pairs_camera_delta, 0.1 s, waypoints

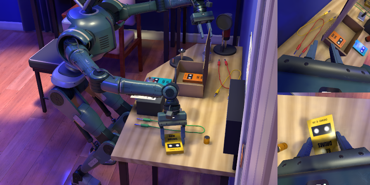R 139 199 1600, 6 98 18, -100 6 -3, 68. L 348 -294 2036, 20 96 -17, -96 17 -21, 36. Base. Camera 1848, -4 -84 -54

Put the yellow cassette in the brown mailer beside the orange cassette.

R: position x=-5 y=-50 z=-24 rotation rx=+0.1 ry=+0.1 rz=-0.1 grip=-10 | L: position x=+1 y=+1 z=+0 rotation rx=+0.4 ry=-0.6 rz=-0.2 grip=-1 | base forward=+0 left=+0 turn_left=+0.0
